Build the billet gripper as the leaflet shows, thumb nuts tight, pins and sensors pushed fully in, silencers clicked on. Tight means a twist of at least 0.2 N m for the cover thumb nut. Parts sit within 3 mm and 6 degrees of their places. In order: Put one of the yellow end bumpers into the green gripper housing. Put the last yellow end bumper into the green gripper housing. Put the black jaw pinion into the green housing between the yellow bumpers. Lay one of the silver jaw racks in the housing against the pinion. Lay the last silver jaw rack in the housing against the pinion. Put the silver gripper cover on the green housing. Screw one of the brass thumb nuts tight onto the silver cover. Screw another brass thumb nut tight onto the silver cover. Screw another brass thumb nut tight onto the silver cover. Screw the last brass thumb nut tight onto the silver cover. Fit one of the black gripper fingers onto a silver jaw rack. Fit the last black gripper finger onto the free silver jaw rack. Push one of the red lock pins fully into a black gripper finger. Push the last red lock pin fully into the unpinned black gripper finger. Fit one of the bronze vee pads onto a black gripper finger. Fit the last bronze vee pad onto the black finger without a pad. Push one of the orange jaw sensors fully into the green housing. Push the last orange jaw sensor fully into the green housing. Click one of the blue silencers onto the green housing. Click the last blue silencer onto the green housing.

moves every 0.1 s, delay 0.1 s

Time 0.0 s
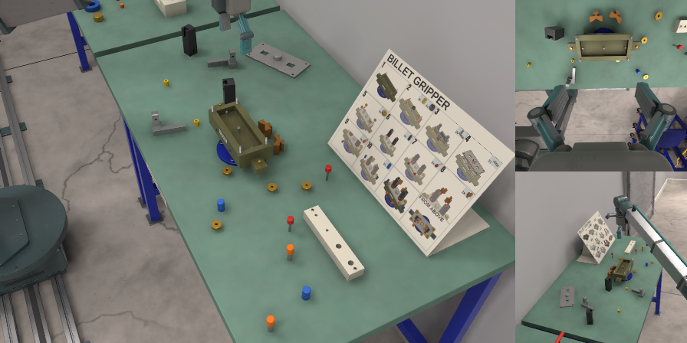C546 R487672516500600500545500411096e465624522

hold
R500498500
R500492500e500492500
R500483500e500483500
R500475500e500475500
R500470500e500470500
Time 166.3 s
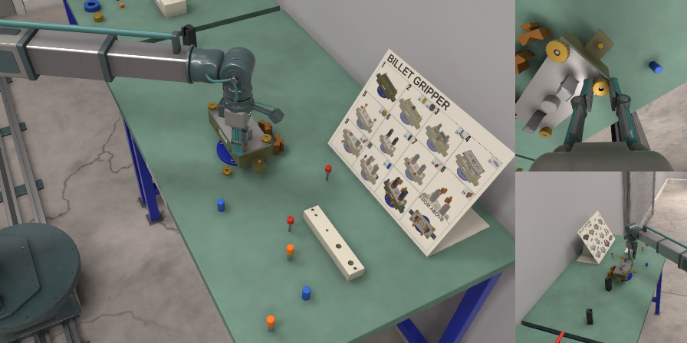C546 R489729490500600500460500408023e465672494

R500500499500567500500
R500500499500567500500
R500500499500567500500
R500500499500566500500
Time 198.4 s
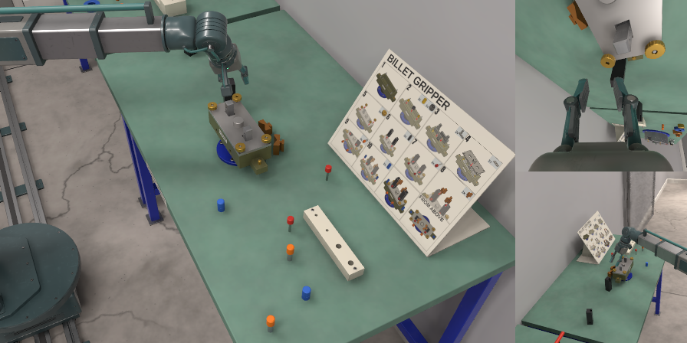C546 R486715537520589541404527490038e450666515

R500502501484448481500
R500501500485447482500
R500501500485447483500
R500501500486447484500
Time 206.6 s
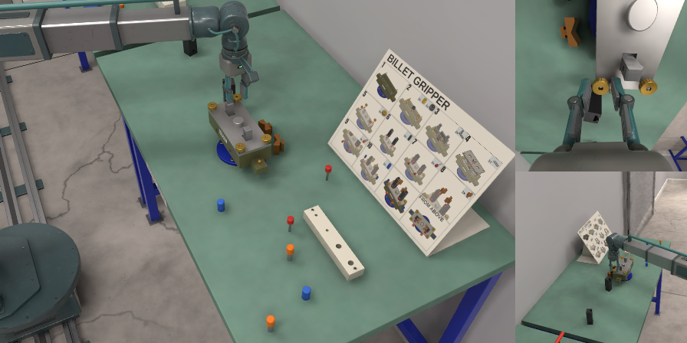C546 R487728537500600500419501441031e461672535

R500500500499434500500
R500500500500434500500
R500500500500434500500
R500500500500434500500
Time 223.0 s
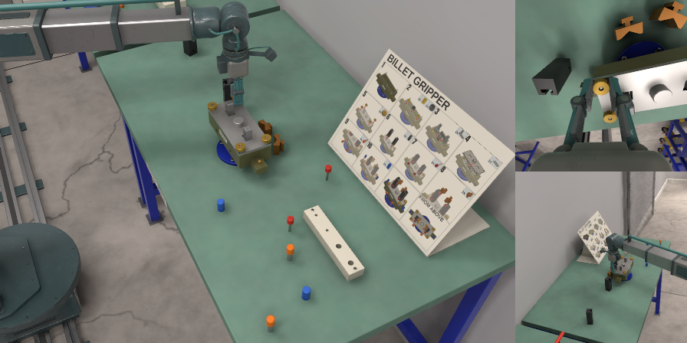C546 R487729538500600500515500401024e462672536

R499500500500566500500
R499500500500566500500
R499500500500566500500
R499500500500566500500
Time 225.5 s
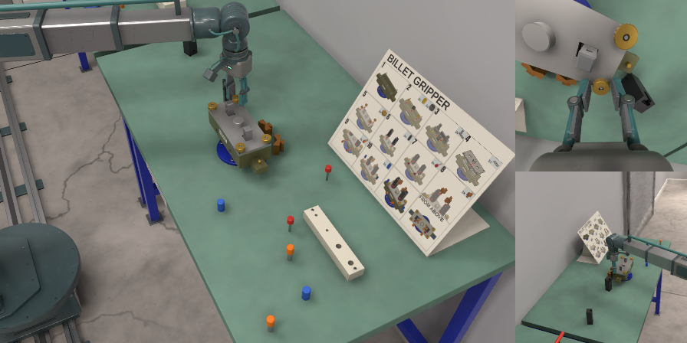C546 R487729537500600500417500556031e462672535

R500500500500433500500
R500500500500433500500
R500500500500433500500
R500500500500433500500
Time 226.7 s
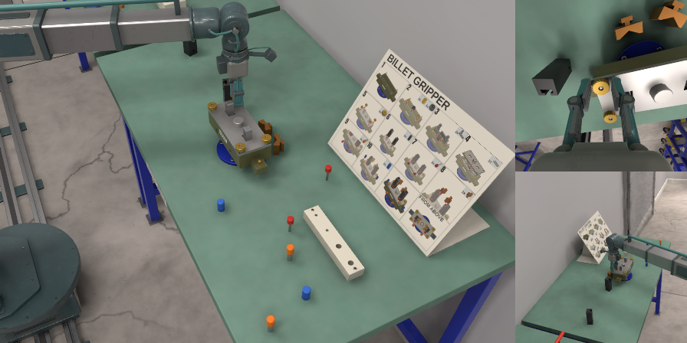C546 R487729537500600500534500406031e462672535

R500500500500433500500
R500500500500433500500
R500500500500435500500
R500500500500444500500
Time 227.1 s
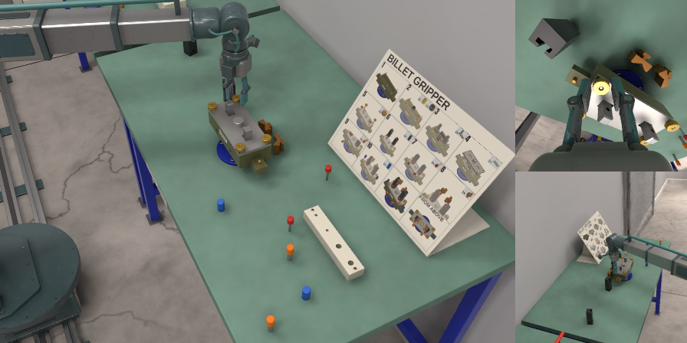C546 R487729537500600500593500463031e462672535

R500500500500459500469
R500500500500486500500
R500500500500513500500
R499500500500538500500
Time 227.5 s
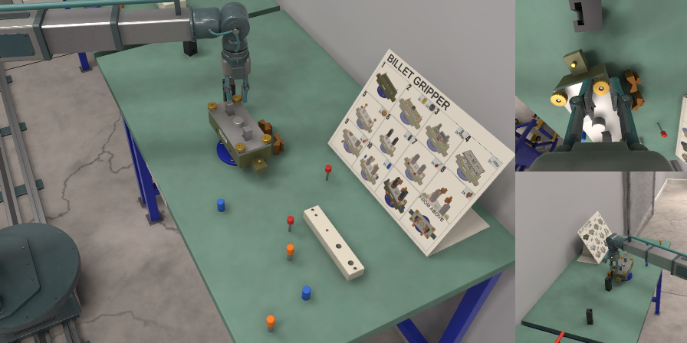C546 R487729537500600500599500515027e462672535

R500500500500554500500
R500500500500563500500
R500500500500566500500
R500500500500566500500
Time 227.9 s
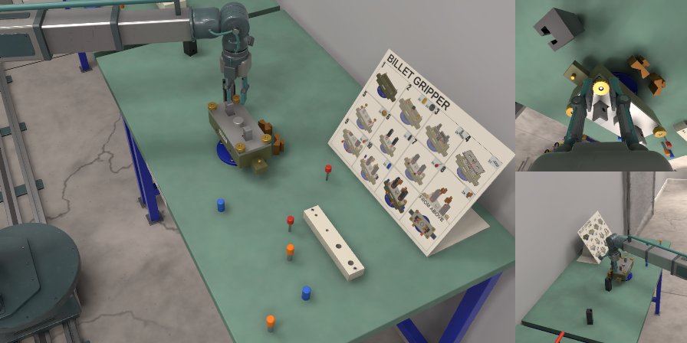C546 R487729537500600500591500458023e462672535

R500500500500566500500
R500500500500566500500
R500501500500566500500
R500501500500566500500
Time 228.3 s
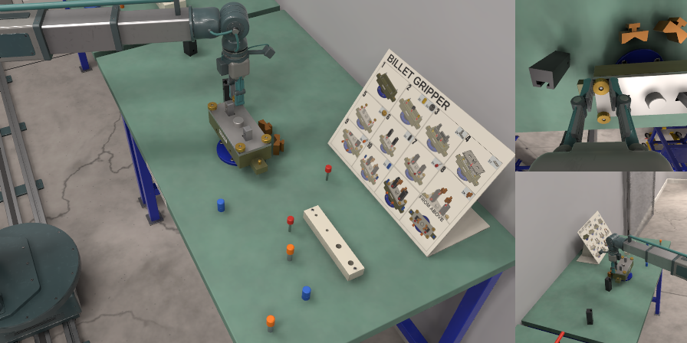C546 R487729537500600500531500405023e462672535

R500501500500566500500
R500501500500566500500
R500501500500566500500
R500501500500566500500
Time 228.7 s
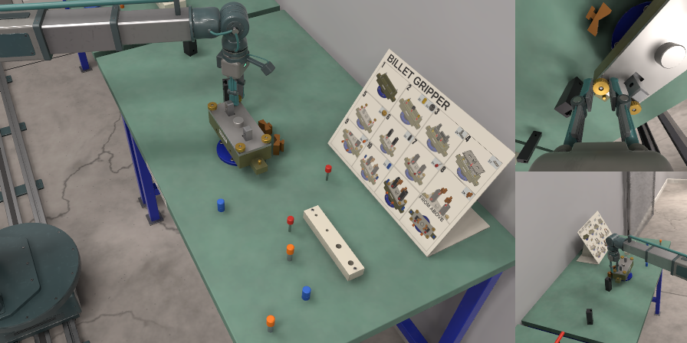C546 R487729538500600500460500408023e462673535

R500501500500566500500
R500501500500566500500
R500500500500563500500
R500500500500548500500
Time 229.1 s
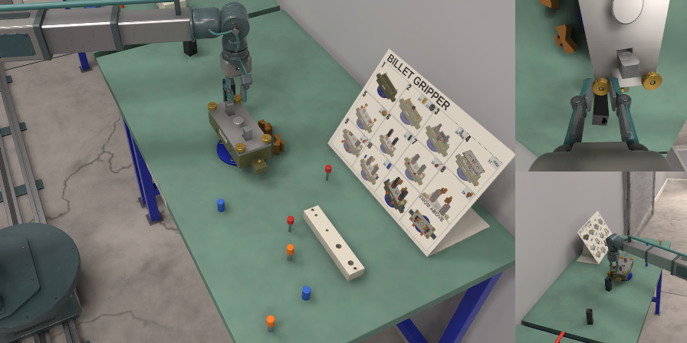C546 R487729538500600500403500476024e462673536

R500500500501529500500
R500500500500517500500
R500500499500513500500
R500500500500496500500
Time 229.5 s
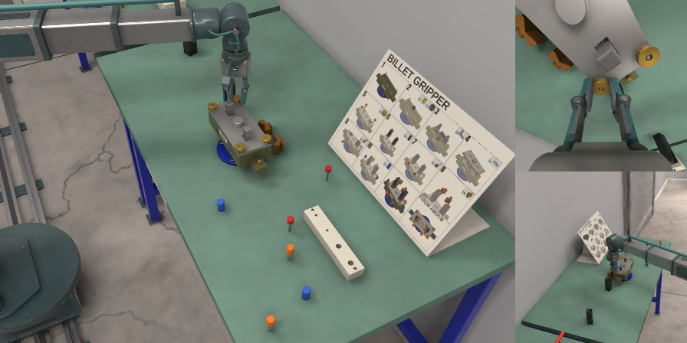C546 R487729538500600500402500521024e462673535

hold
hold
hold
hold
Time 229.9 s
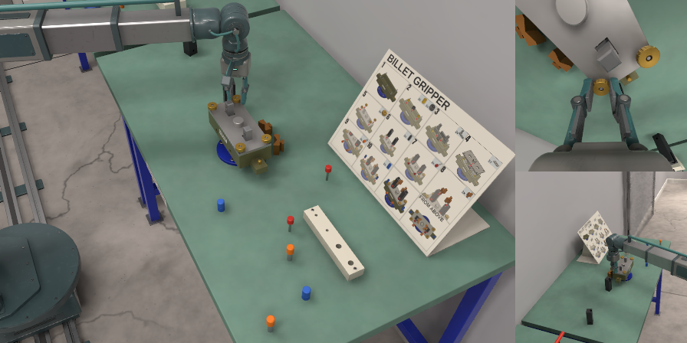C546 R487729538500600500402500519023e462673535

R500500500500515500500
R500500500500529500500
R500500500500531500500
R500500500500523500500
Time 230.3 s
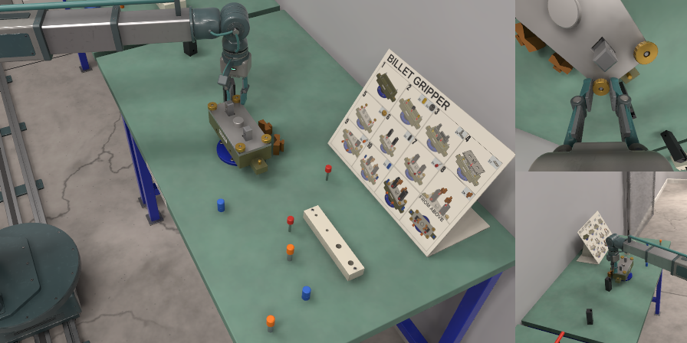C546 R487729538500600500405500533024e462673535

R500500500500516500500
R500500500500514500500
R500500500500514500500
R500500500500513500500
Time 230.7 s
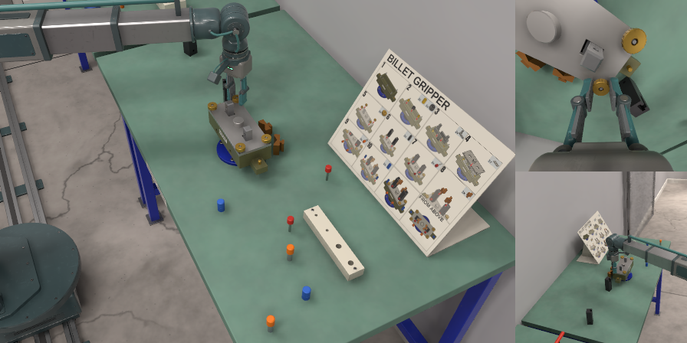C546 R487729538500600500417500555023e462673535

R500500500500513500500
R500500500500514500500
R500499500500514500500
R500499500500514500500
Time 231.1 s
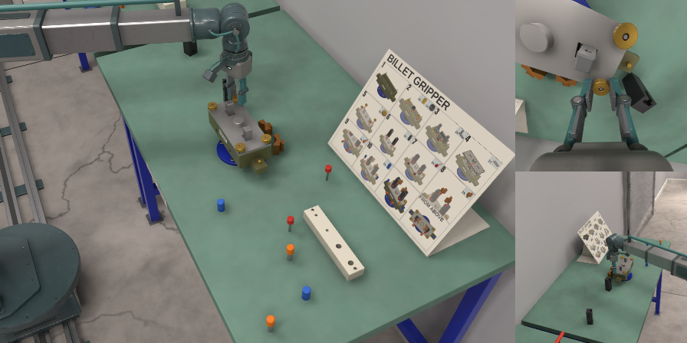C546 R487730538500600500426500568023e462673535

R500499500500514500500
R500499500500514500500
R500500500500514500500
R500500500500514500500
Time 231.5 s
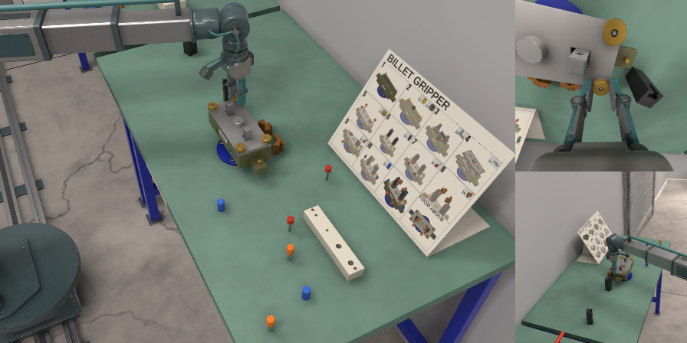C546 R487729538500600500439500579024e462673535

R500500500500513500500
R500500500500512500500
R500500500500509500500
hold
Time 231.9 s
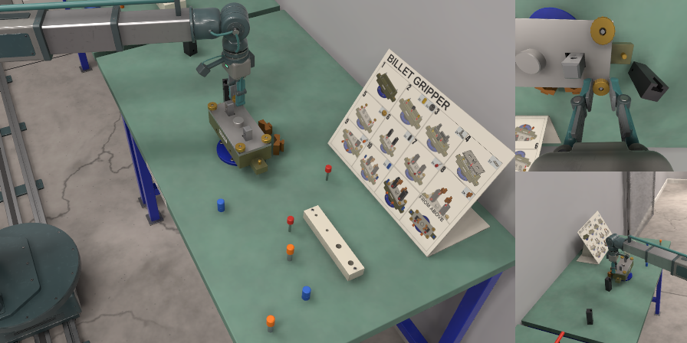C546 R487729538500600500451500587023e462673535

hold
hold
R500499500500500500510
R500499500500500500508
hold
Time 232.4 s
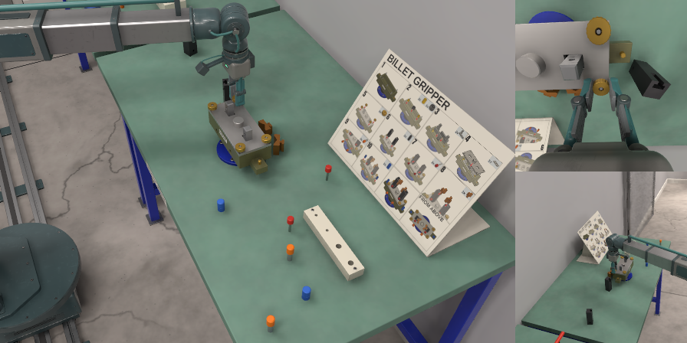C546 R487729538500600500456500590023e462673535

hold
hold
hold
R500495500
R499489501
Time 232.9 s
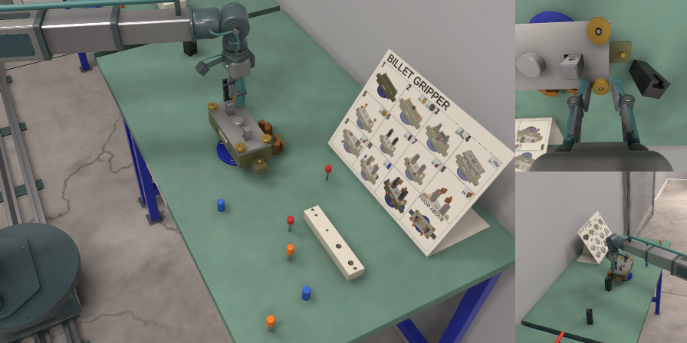C546 R487729538500600500456500590031e462673535

R498480504500498500500
R495475509500495500503
R490475521500488500503
R485479534500480500500
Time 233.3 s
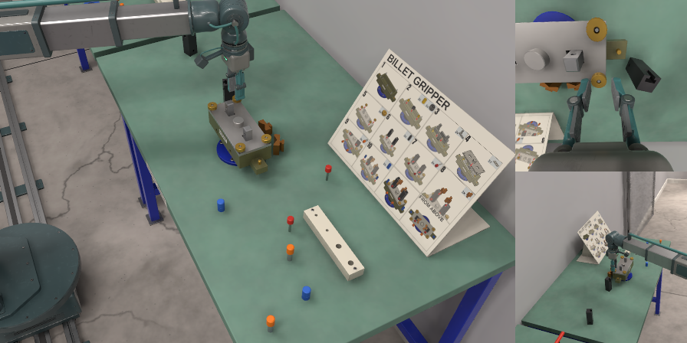C546 R486723539500600500454500589031e461667537

R478488548500472500500
R474497559500466500500
R471503565500463500500
R470504567500461500504
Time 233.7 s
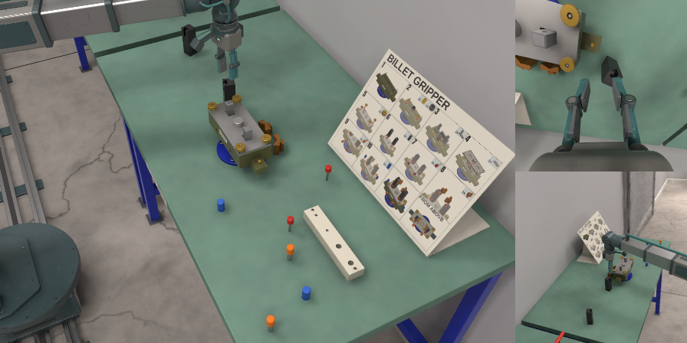C546 R479718555500600500429500570034e455663550

R469504567500461500500
R469504567500460501500
R469504567500460501500
R470505567500460501504
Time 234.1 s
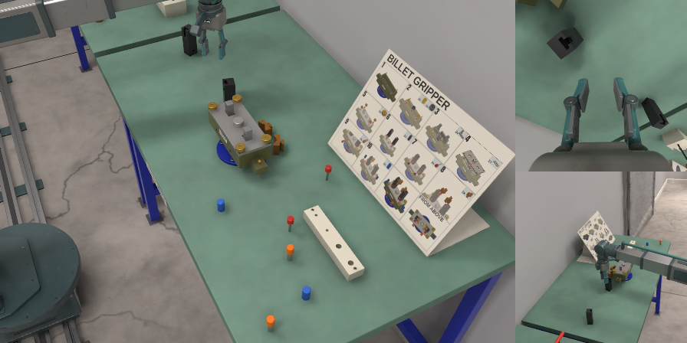C546 R470719576500600500406501534038e445664571

R469505567501461500500
R469504567501461500500
R469504567501461500500
R471505565500462501503
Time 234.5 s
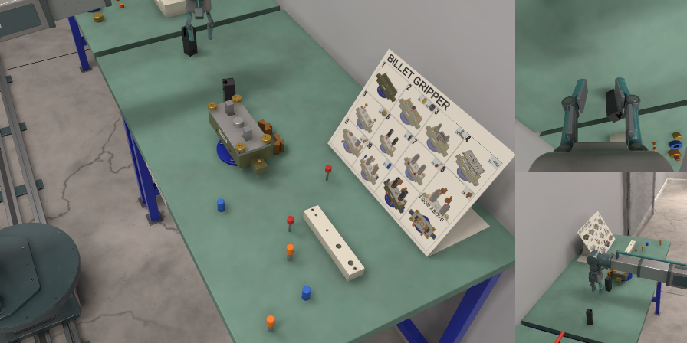C546 R458721604500600499402500478042e435666593

R475507557500467501500
R479508546500473501500
R486508530501482500500
R492506518501489500500
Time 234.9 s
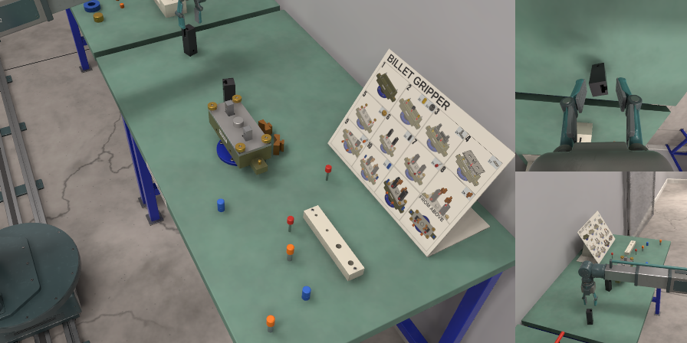C546 R449723623500600499418499443045e428668611

R496504508
hold
hold
hold
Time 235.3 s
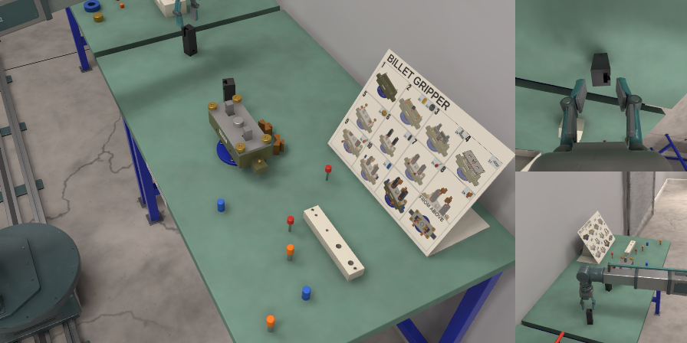C546 R446725630500600500427500432045e426669615

R501506499
R501512499500499500500
R501520500
R500525500
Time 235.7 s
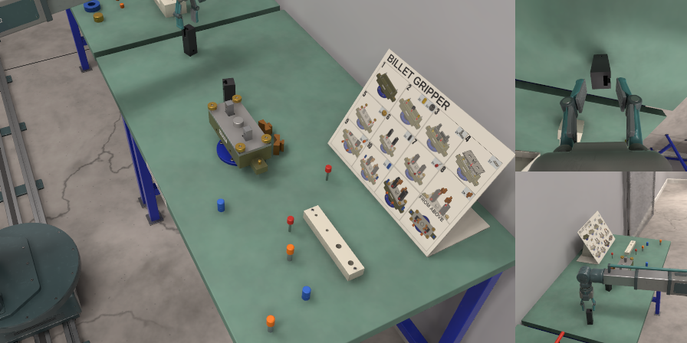C546 R446727630500600500427500432045e426671615

R500524500
R500520500
R500512500
hold
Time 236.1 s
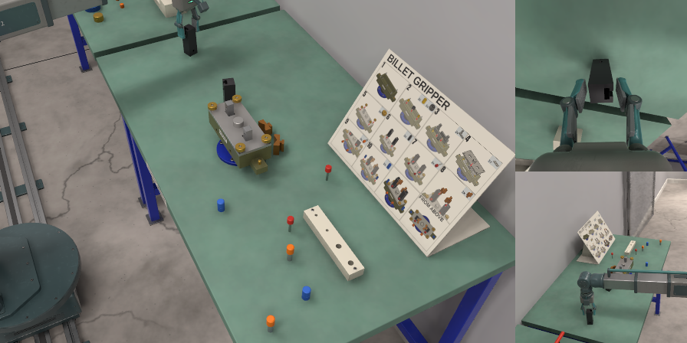C546 R446736630500600500427500431045e426678615

hold
R500500500500500500477
hold
hold
hold
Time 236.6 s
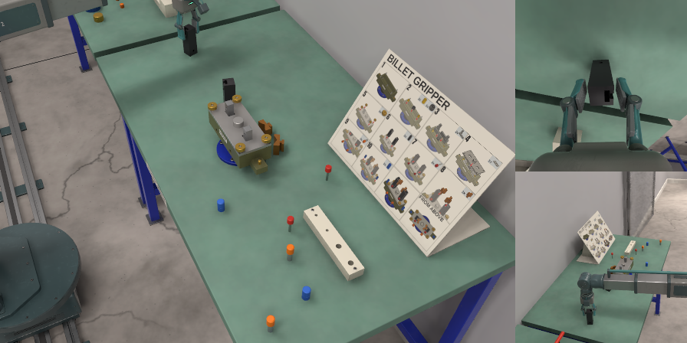C546 R446737630500600500427500431044e426679615

hold
hold
hold
hold
R500495500
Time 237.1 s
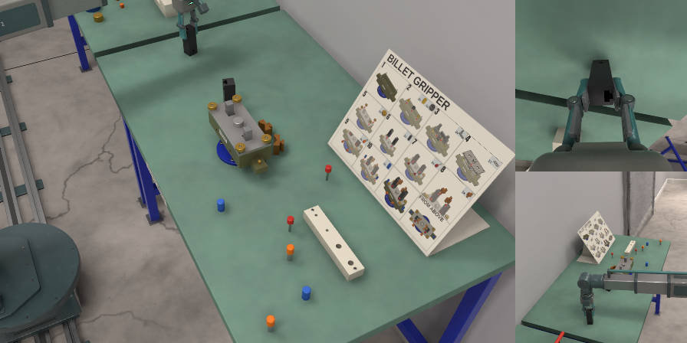C546 R446737630500600500427500431032e426679615

R501489498
R503480491500497500500
R506474482500494500500
R511471468500488500500
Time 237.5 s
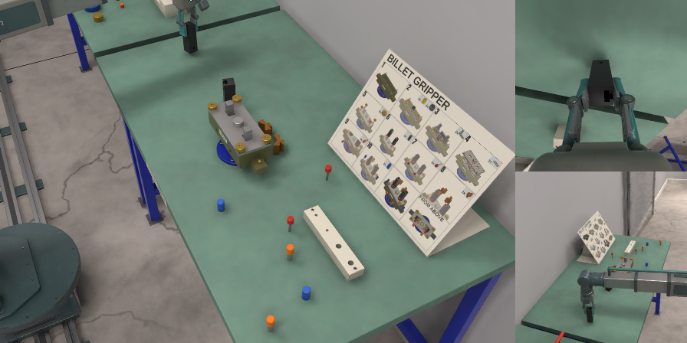C546 R447732628500600500429500430032e427676614

R516472456500484500500
R520475444500480500500
R522479438500478500500
R523480435500477500500
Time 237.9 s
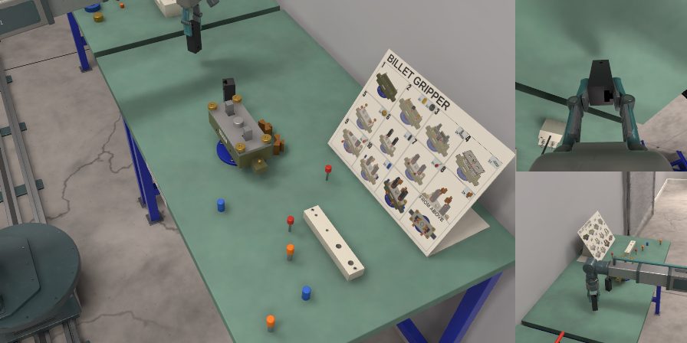C546 R453723611500600500445500417032e430668601

R524480434500477500500
R524480434499477500500
R524481434499477500500
R523481434499477500500
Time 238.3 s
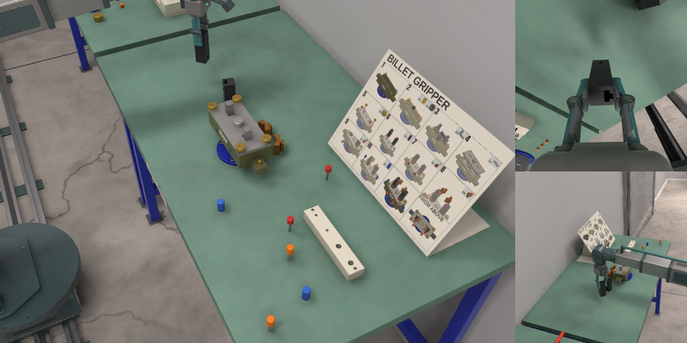C546 R461715587500600500471500404032e437662580

R523481433500477499500
R524480433500477499500
R524480434499477500500
R524481434499477500500
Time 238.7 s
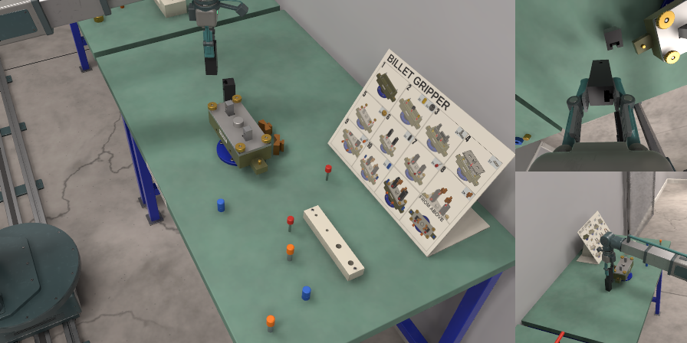C546 R469709563500600501499501400032e444656559

R524481435499477500500
R522482436500477500500
R521486441499478500500
R517493451499482500500
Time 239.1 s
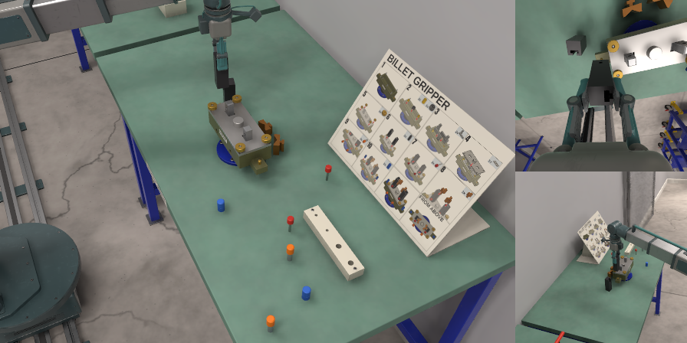C546 R477702539500600500528500404032e452650539

R513499464499487500500
R508504478500492500500
R504506490
R501505496
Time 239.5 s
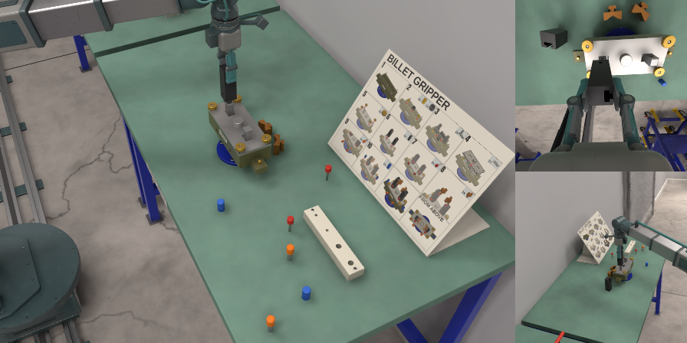C546 R482702527500600500543500410032e457649527

hold
hold
hold
R500500501
R500502500
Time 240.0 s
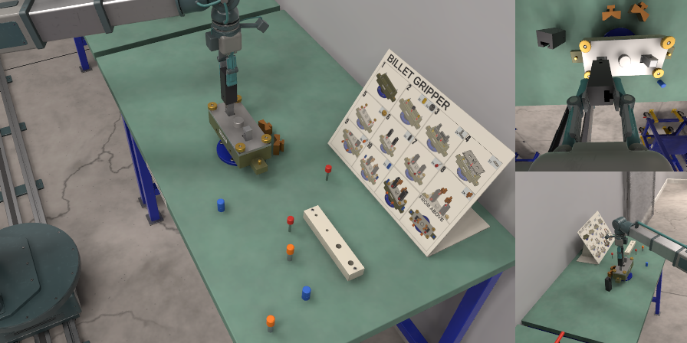C546 R482703526500600500543500410032e457650526

R500504500
R500505499
R499506500
R499506500
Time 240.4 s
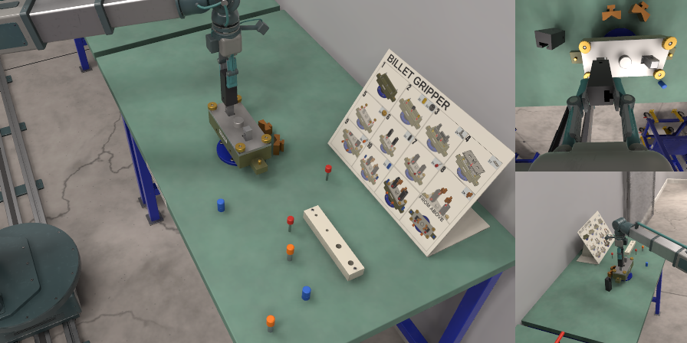C546 R482705526500600500543500410032e457651526

R500506500
R500505500
R500505500
R500506500
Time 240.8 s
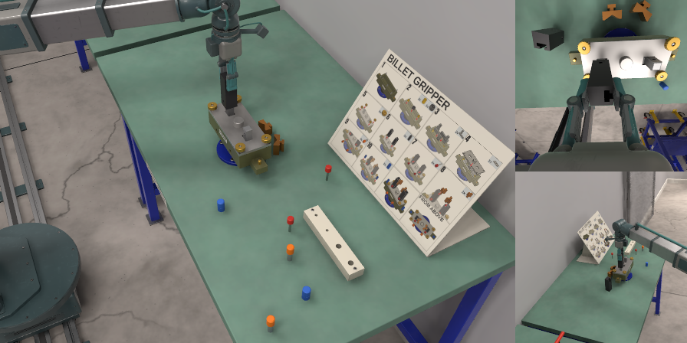C546 R482707526500600500543500410032e457653526

R500506500
R500506500
R500506500
R500506500
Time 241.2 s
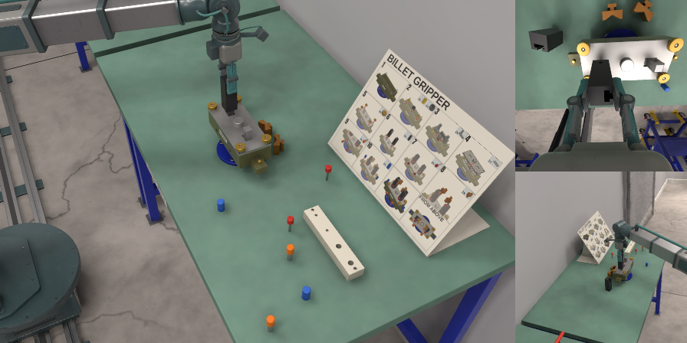C546 R482709526500600500543500410032e457655526

R500506500
R500506500
R500506500
R500506500
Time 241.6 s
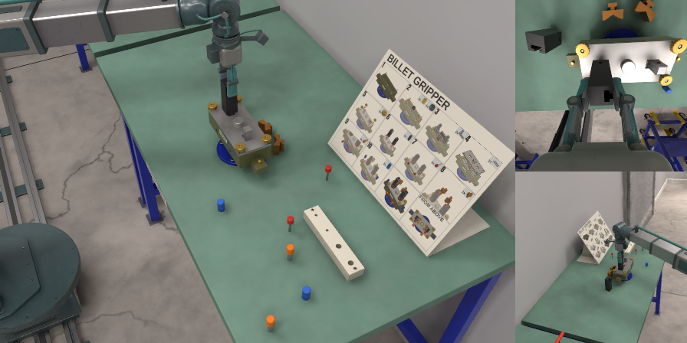C546 R482712526500600500543500410032e457658526

R500505500
R499503500
hold
R500502500
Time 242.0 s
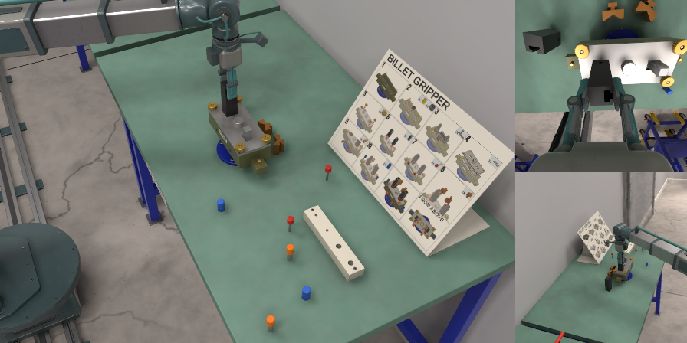C546 R482713526500600500543500410032e457659526

hold
hold
R500501500499500500510
R500500500499500500507
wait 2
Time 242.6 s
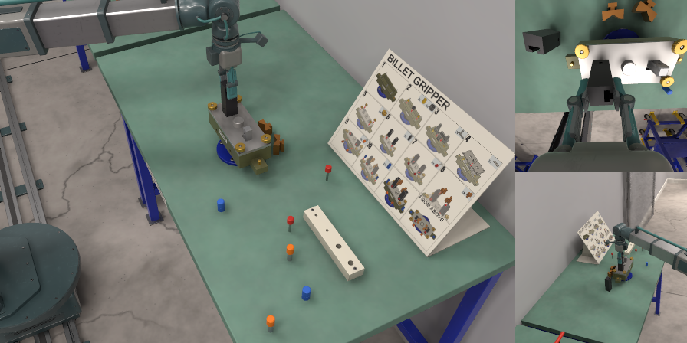C546 R482713526500600500543499410032e457659526

hold
hold
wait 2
R500494500
R500486500
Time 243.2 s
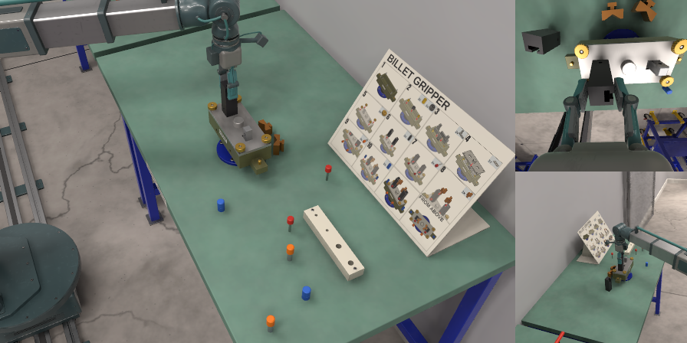C546 R482713526500600499543499410039e457659526

R500474501
R500466505501501500500
R499469515501503500500
R498478527500506500504
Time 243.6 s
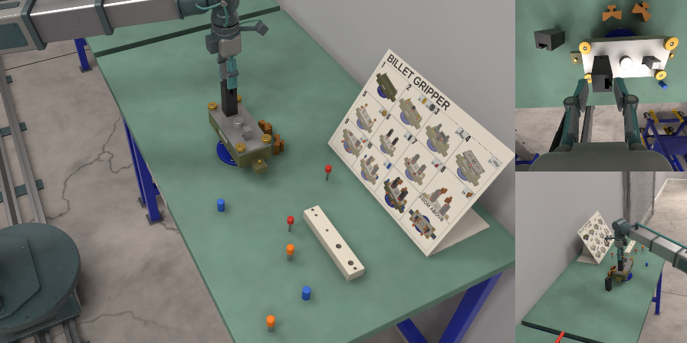C546 R482704527500600500542500409039e457652526

R497496543500509500500
R497512555500512500506
R497525560500514500500
R498531557500513500500
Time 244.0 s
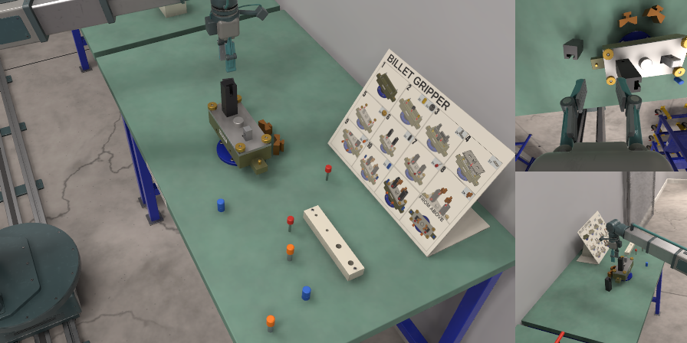C546 R481703543501600499531499405045e456649538

R498536544501510500500
R499539530501507500500
R499540515
R499538506
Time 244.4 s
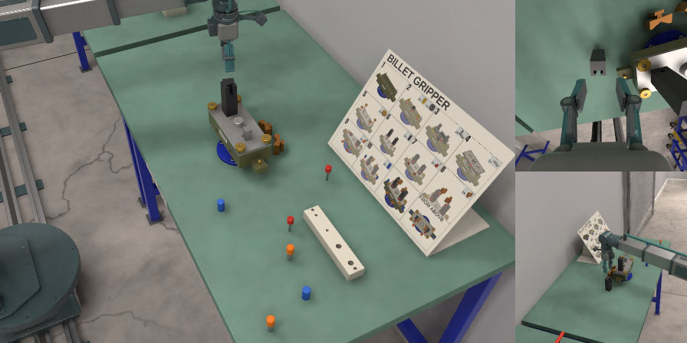C546 R481716558500600500519499402045e456660553

R500529501
R499520500
R500510500
hold
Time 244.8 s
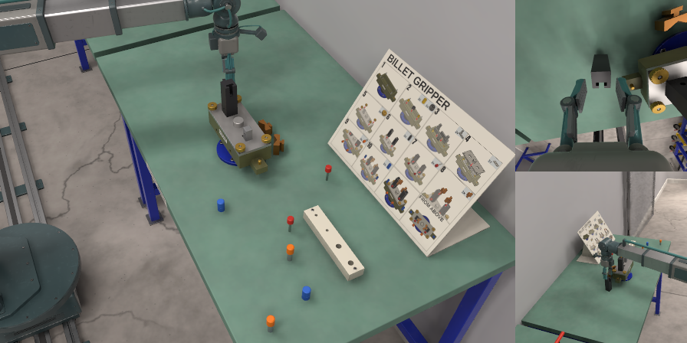C546 R481726559500600500519500402045e456670554

hold
R500500500
hold
R500501500
R500505500
R500510500
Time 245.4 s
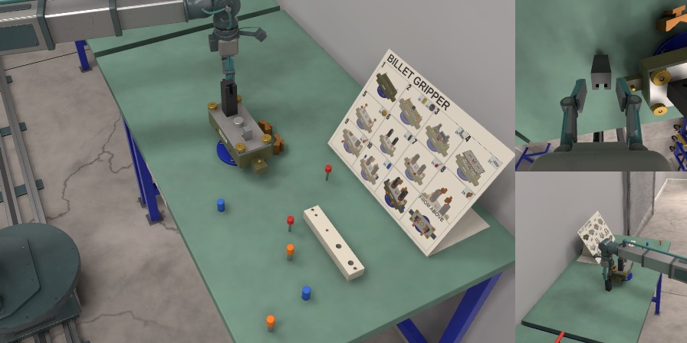C546 R481727559500600500519500402045e456671554

R500517500
R500521500
R500520500
R500516500
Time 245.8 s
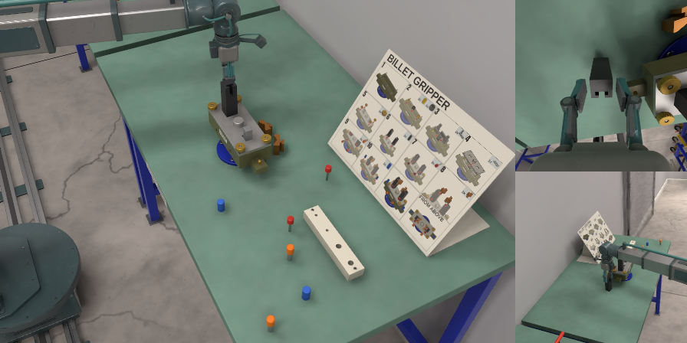C546 R481733559500600500519500402045e456675554

R500509500
R500504500500501500500
hold
R500500500500500500477
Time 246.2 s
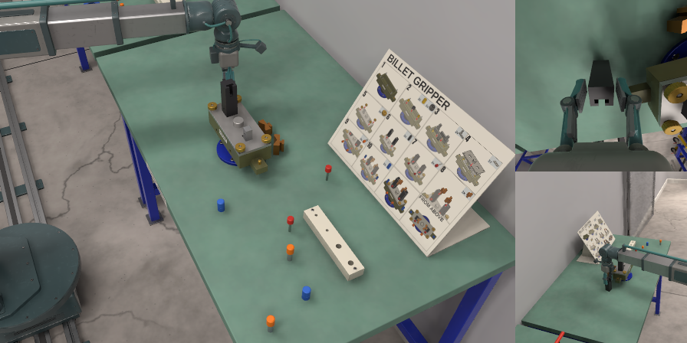C546 R480737559500600500518500402045e456679554

hold
hold
hold
hold
